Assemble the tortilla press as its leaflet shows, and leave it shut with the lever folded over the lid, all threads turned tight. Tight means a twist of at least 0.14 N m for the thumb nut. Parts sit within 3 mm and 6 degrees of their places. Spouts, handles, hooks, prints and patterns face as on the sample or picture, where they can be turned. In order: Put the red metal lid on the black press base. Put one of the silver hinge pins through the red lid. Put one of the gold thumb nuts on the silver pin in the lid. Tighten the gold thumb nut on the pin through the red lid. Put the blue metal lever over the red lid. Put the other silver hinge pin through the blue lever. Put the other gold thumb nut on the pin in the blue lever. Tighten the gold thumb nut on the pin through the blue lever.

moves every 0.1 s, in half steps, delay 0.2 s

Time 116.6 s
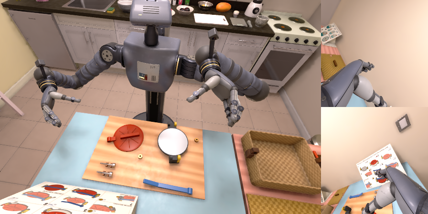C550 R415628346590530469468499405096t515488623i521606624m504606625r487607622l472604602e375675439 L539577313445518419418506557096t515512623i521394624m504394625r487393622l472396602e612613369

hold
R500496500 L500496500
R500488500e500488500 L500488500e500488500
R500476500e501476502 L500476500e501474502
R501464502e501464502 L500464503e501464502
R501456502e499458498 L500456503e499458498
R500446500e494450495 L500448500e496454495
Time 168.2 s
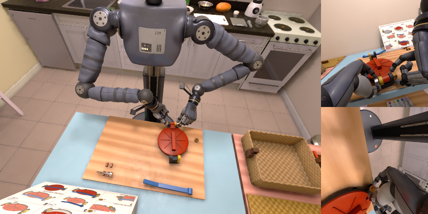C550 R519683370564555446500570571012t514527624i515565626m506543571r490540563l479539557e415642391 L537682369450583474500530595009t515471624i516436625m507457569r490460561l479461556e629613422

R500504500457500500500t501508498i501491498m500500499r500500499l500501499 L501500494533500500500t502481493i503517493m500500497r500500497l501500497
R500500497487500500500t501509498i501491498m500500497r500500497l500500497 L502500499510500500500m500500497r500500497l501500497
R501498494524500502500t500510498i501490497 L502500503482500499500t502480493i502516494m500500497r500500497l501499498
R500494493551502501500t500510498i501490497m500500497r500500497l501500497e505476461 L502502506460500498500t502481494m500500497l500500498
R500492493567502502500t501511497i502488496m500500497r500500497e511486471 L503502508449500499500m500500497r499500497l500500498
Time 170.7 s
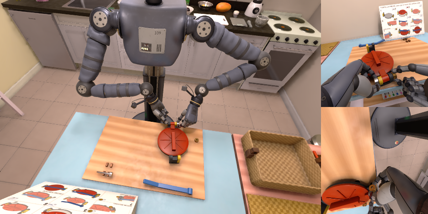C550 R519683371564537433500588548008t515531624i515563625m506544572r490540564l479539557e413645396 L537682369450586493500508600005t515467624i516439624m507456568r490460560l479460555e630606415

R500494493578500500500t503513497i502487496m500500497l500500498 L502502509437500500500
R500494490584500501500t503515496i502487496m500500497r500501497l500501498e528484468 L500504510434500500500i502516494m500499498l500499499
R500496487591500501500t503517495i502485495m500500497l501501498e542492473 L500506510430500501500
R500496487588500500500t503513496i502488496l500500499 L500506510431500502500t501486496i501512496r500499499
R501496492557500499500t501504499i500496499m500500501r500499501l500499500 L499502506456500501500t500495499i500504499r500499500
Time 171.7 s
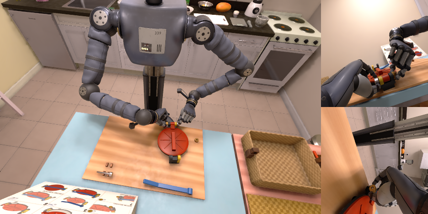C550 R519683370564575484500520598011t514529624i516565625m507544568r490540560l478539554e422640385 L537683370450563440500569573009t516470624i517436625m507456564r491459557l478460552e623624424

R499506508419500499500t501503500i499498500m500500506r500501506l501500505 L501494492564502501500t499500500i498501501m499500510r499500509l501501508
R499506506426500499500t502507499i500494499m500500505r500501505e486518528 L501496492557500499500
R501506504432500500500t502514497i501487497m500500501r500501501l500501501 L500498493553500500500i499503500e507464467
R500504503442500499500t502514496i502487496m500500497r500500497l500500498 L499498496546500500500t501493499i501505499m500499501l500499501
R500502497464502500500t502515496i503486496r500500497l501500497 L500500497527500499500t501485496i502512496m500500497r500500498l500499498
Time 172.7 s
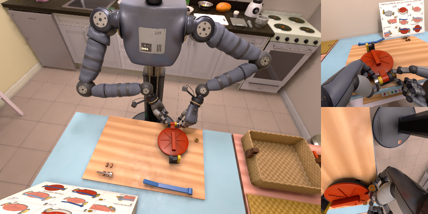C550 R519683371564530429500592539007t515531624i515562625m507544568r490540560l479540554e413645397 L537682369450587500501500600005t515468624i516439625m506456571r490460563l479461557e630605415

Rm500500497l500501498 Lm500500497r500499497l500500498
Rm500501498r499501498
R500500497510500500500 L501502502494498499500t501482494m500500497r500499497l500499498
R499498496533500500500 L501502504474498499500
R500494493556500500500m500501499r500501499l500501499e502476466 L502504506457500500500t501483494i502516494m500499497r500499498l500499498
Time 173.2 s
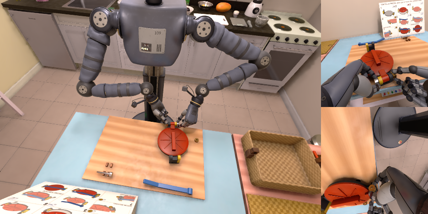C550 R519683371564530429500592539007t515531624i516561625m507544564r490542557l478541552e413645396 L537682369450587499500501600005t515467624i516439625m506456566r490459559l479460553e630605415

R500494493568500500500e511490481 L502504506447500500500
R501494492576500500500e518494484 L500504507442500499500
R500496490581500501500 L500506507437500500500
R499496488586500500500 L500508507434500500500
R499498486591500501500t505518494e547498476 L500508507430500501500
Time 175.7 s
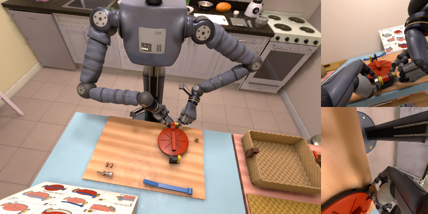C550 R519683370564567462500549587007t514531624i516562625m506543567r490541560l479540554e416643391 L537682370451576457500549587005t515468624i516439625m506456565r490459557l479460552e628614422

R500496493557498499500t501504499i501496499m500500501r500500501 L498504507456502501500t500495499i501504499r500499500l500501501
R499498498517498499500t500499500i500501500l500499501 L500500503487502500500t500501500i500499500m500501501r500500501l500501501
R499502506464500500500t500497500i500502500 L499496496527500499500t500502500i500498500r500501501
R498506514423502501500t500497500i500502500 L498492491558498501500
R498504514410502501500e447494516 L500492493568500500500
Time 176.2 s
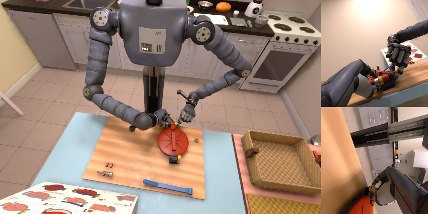C550 R519682369564577496500505600009t514530624i516564625m506543567r490541560l478540554e425642386 L537683370450556434500576564008t516469624i516437625m506456564r491458557l478459552e622626425

R500504510414500500500 L500494493566500500500i500501500
R500506507419498499500t501502500i499499500m500500507r500499506l501499506 L500494490563500500500t500497501i500503501m500500510r499501509l501501508
R500506507426500499500t501507499i500495499r500499505l501499505e483516531 L501496492560500499500
R499506506429500499500t502513497i501488497m500500502r500500502l501500502 L500498493556500500500t500497499i500502499r500500506l500501505e509458456
R500506503442500499500t501516496i502486496m500500497r500500497l501500497 L499498496546500500500t501489496i501509496m500500499r500499499l500500499
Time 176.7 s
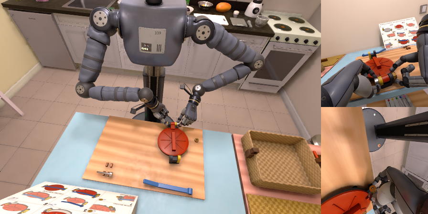C550 R519683370564551443500574567011t515528624i515565625m506543571r490541563l479539557e414642392 L537682369450584477500527596008t515470625i516437626m507457570r490460562l479461556e629612421

R500502503469500499500t501515495i502486495 L500498497526500501500t502487496i502511496r500500497
R499500498503500500500t501517495i503484495m500500497r500500497l500500498 L501500502500500500500t502486496i502512496m500500497r500500497l501499497
R499496496537500502500t501518494i503483494m500500497r500500497l500500498 L502502506472500499500t502483495i502515495m500500497r500500497
R499494496558502503500i503482493m500500497l500501498e509488476 L502502509454500500500t502483494m500500497r500500497l501499498
R498494494570500502500m500500497r500501497l501501498e514490479 L502502509444500500500t502481494i503517494m500500497r500500497l500500498
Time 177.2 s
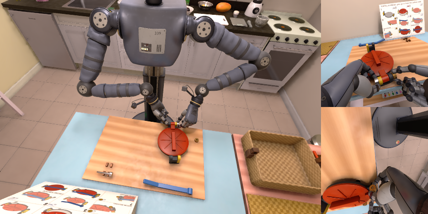C550 R519683370565535432500589546007t515531624i516562625m507543569r490541561l479539555e413646398 L537682369450587495500506600006t515468624i516439625m507456571r490460563l479460556e630606415

R500494493578500500500 L500502507440498501500i503518494m500500497r500500497l500500498
R498492491583500499500i503483494m500500497r500501498l500501498 L499504508437500500500
R499494488588500500500 L500504510432500500500m500500497r500499497l500499498
R499496486591500501500t502517495i502485495m500501499e552498475 L500506510427500500500t501484495i502515495
R500496490567500499500t501507498i501493498 L499504508446500501500t500492498i501507498m500500499r500500499
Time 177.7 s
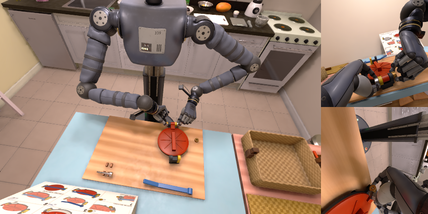C550 R519683370564571470500539592007t514531624i516562625m507543564r491541558l479541552e417641389 L537682370450572451500556583005t516468624i516439625m507456567r490460559l479460554e627616422

R499498498532500498500t501500500i500500499m500500501r500500501l501500501 L498502501476500501500t499500500i500500499m500500502r500501502l500501501
R499500506480500500500t501498500i500502500 L497498492514500499500t499502500i500499499
R499504511433500501500t501497500i500503500 L497494487550500499500t499503500i500498500r500500501
R498504514412500500500t500498500e444492513 L499492486567500499500
R500504513413500499500 L498492491567500499500t500501500i500499500
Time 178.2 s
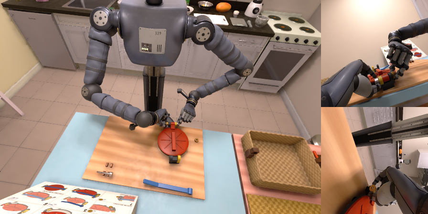C550 R519683369564576488500515599010t515529624i515564625m507544564r491541558l479541553e424641386 L537683370450561438500571570008t516470624i515436625m507456567r490460559l478460553e623624425

R500504510419500499500t500504500i499499500m499500510r499499508l500498507 L500494493563500500500t499496500i500503500m499500507r500500507l501501506
R500506507423500498500i500497500e482514529 L500496493561500501500i500503499
R501506504426500499500t501500500 L500496493558500501500t500491498i501508498m500500504r500500504l501500503e511456461
R498506504434500500500t500503500i500499500 L500498493550500499500t501484495i502515495m500500497r500499498l500499498e506462455
R500504503460500500500t501508498i501494498m500500498r500500499l500501499 L499498496530500500500t503481493i503518494m500500497r500500497l501500497
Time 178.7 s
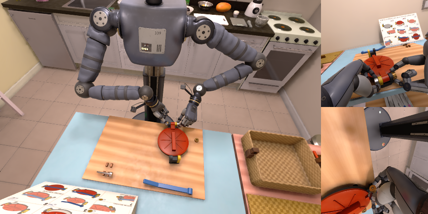C550 R519683371564546439500580560010t515529624i515565625m506543573r490540565l479539559e414642392 L537682369450585484500519598007t514469625i515437625m506457573r490460565l479461559e630610420

R499500498491500502500t500510498i501493498m500500497r500500497l500500497 L502500499507500500500m500500497r500500497l500500498
R499498496528502501500t500510497i501491498m500500497 L502500503480500500500t503481493i503517494m500500497r500500497l500500498
R500494493554502501500t500511497i501490498m500500497r500500497l501500497e505476464 L503502508457500500500m500500497l500500498
R500494493567500502500t501512497i501489497m500500497r500500497e509484473 L502502509447500500500m500500497r499500497l501499498
R500494490576500500500t503513496i502487496m500500497l501501498 L502502509442498499500t501482494m500500497l501499498
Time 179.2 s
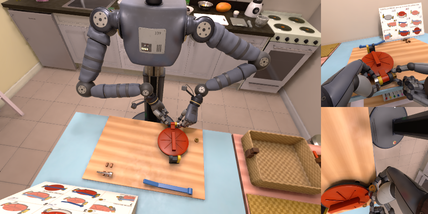C550 R519683371564540434500585552007t514531624i516563625m506544571r490540563l478539557e413645396 L537682369450586490500512599005t516467624i516438625m506456568r491460561l479460555e630606416

R500494490583500499500t503515496i502486496m500500497r500501497l500501498e522484466 L500504507437498500500m500500497r500499497l500499498
R500496487588500500500t504517495i503486495m500500497l500501498e534488469 L499504508433500501500
R500498487594500501500i502486495m500500497r500501497l500501498e549494475 L500506510427502500500m500499498l500499498
R501496489580500499500t502509498i501492498m500500499r500500499l500500499 L499506508440502501500t500490497i501510497m500500499l500500499
R501498494544498499500t500501500i499500500m500500502r500499501l500499501 L498502501467500500500t499499500i500502500m500500501r500500501l500500501
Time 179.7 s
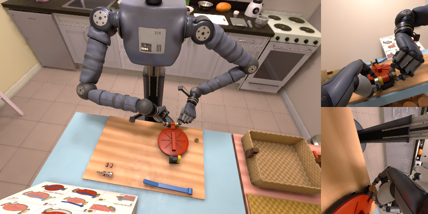C550 R519682370564574478500528596007t514531624i516562625m506544566r490541559l479540553e418640387 L537682370450567444500564577005t516467624i516438625m507456564r490459557l479459552e626618422

R500502500497498500500t500499500i500502500m500500502l500500501 L498498494502498499500t499502500i500500499
R499504508447500500500t500498500i500503500l500500501 L499496488540498500500t499503500i500499499
R500506513417500501500t500497500i500503500e446494511 L499494486563498500500
R500504513412500500500e453494514 L499492488567500499500t500501500i500499500
R500504510416500499500t502500500i499500500m500500503r500500503l501499503e467506523 L498494491566500500500t499501500i500498500m500501503r500501502l501501502
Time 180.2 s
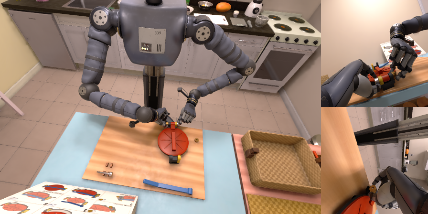C550 R519683370564574479500527596011t513528624i516565625m506544567r490540560l478540554e421640386 L537683370450566444500564577009t516470624i515436625m507456565r490459558l478459553e624622424

R500506507423500498500t502504500i500498500m500500507r500500506l501499506e479512526 L500494493561500501500i500503500m500500509r500501508l501502507
R501506504429500499500t502511498i501491498m500500505r500500504l501499504 L500496493554500501500i500503500
R500506503433500498500t502517495i502485495m500500499r500501499l500501499 L500498493551500501500
R500504500450500501500t501516495i502485495r500500497l501500497 L500498497538500501500t500499500i500499500l500500501
R500504500476500501500t502517495i503486496m500500497r500500497l501500497 L502500499520500500500t501491498i501506498m500500499r500500499l500500499
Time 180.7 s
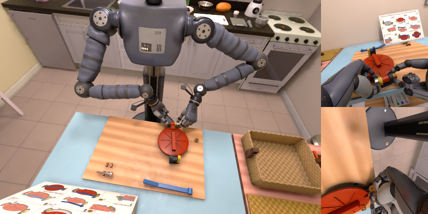C550 R519683371564541435500584554010t515529624i515565625m506543573r490540565l479539559e413642392 L537682369450586488500514599009t515471624i515437625m507456573r491460565l479461559e630609419

Ri503485495m500500497r500500497l500501498 L502502499507500500500t501484496i502514496m500500497r500500497l500500497
R499500498t502518494i502484494m500500497l500500498 Lt501481494i502517494
Rt502519494i502483494m500500497r500500497l500500498 Lm500500497r500500497l501499497
Rm500500497r500501497l500501498 Li503517494m500500497r500500497
Lm500500497l501499498
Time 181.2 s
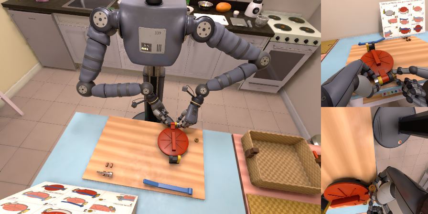C550 R519683371564530430500592539006t515532624i516562625m506544567r490541560l479540554e413645397 L537682369450587500500500600005t515467624i515439624m507456571r491460563l479461557e630606415

Rm500501497l500501498 Lm500500497r499500497l500500498
Rt502517494r499501499l500501498 Lm500500497l500500498
R499500498517500499500 L500502503487500500500t502478492i504521492m500500497r500499497l500500498
R499496496544500502500 L502502506464500500500t502477491i504522491m500500497l500499498
R500494493561500501500t503517494i502484494r500501499e507482470 L502502509452500499500t502476491i503523491m500500497r500499498
R500494493571500501500e514498489 L499504508444500500500i501523490m500499498r499499499l500499499
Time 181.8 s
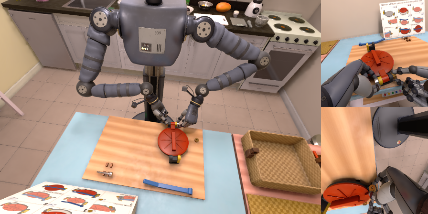C550 R519683371564533431500590543007t514532624i516562625m506545563r490542557l478542551e413644395 L537682369450587497500504600005t516467624i517439625m507456566r490460559l479460553e630606416

R500494493578500500500 L497504510440500501500t500475490r499499499l500499499
R500494490581500501500t504519494i502483494e528490474 L497506510437500500500t499478491i499521491r500499499
R500496487587500501500t504521493i503482494 L498508507433502501500t499480492i499519492r500498499
R499498486591500501500t504518494i503484494 L496508508430502501500t499484494i499517493r500499499e465566510
R500498490566500497500t501507498i501493498 L498506507448502502500t500493498i500507498r499500500e470550500
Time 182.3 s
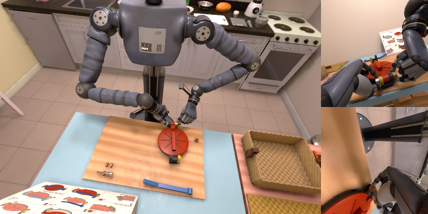C550 R519682370564569465500545589007t514531624i515562625m506545563r490543556l478542551e417641388 L538682370451574454500552585005t518467624i520439625m507455563r490458556l478458551e627617424

Rt500499500i499500500 Lt501500500i503500500r500501501
R498502504476500501500t500498500i500502500 L498498491517500499500t501502500i503499500
R499504511431500502500t500497500i500503500 L497494487552498498500t500503500i502498499
R500504513413500501500e449492512 L497494487567500499500i501499500
R501504512416500499500i500501500 L498494491566500500500
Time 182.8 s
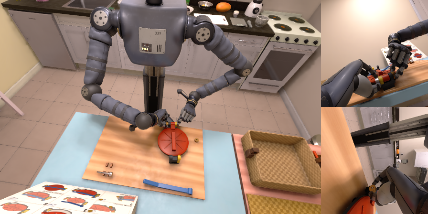C550 R519682369564576493500509600010t514529624i515563625m506545563r490543556l478542551e423640385 L538682370450558436500574567008t518469624i519437625m507455563r490458557l478458551e623624425

R500504507419500499500t501504500i500499500m500499511r500497510l501497509 L501494492561500501500t497498501i497498501m499501512r500502509l501503509
R500506507424500500500i500497500e484514528 L501496492558500501500t497497501i495501500
R500506507429500499500 L500496493556500500500t498496500i496503500e510458460
R500508503436502499500t500501500i499500500 L501498494551500501500t499498499i498501499m500500502e505460454
R500504497459502499500t501508498i501493498m500500499r500501499l500501499 L501498494533500500500t500492498i500506498m500500499r500499500l500499499
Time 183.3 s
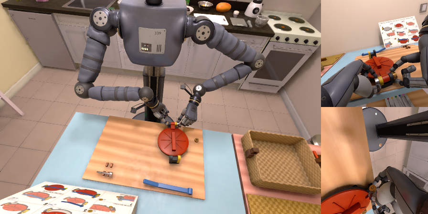C550 R519683370564550442500576565010t515529624i516565625m507543571r490540564l479539557e414641391 L537682369450584479501525597010t516470625i517435626m506457572r490460564l479461558e630610421

R501502492490500500500t501510497m500500498r500501498l500501498 L502500499507500500500t501486496i501512496m500500497r500500497l500500497
R503500490527500502500t501511497i502491498m500500497r500500497l500500498 L504504502480500500500t502479493i503518494m500500497l501500497
R501494492554500501500t500510497i501491497m500500497r500500497l500500498e505476461 L504504505459500499500t503474489i504523490m500500497r500500497l501500497
R500494493568500500500t502511497i501490497l501500498e509484473 L503504508447498500500t502476490i504521491m500500497r500500497l501499497
R500494490576500500500t502512497i501489497m500500498r500501498 L503506508440498501500i504521492m500500497
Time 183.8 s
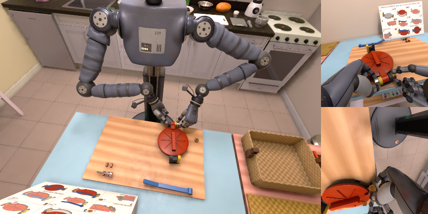C550 R519683371564536432500588547007t515531624i516563625m507543572r490541564l478539558e413644395 L537682369450586494501508600005t515467624i516438625m506456572r490460563l479461557e630606416

R501496489581500501500t504514496i502488496l500501499e523482467 L502506506437500500500t501477491m500500497r500500497l500500498
R502496486588500500500t504515496i502488496m500500498l500501499e534490472 L502508506433500501500m500500497l500500498
R501498484596500500500t504516495i502486495r500501499l500501499 L502508506428500502500t500478492i502520492m500500497r500499497l500500498
R502498486580500499500t502509498i501492498r500500499 L499508506438500502500t500488496i501511496m500500499r500500499l500500499
R502500493544500499500t500501500i500499500m500500501r500499500l500499500 L498504501464500502500t500499500i500501500m500500502r500500501l500500501
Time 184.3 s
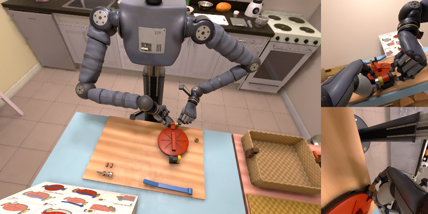C550 R519682370564571471501537593007t514531624i515562624m507544569r490541561l478540555e418640387 L537682370450571450501558581004t517467624i517439625m506456567r490460559l479460554e627618423

R501502502497500500500t500498500i500502500r500500501l500499501 L501500494501500502500t500501500i501499500m500500502
R500506507447500500500t500497500i500502500r500500501 L500498487540498500500t499502500i500498500
R501506512420500501500e452490509 L499494486563498500500t499501500
R500504513414498500500i500501500 L500494490566500500500
R499504508417498501500 L500494493563500500500i500501500
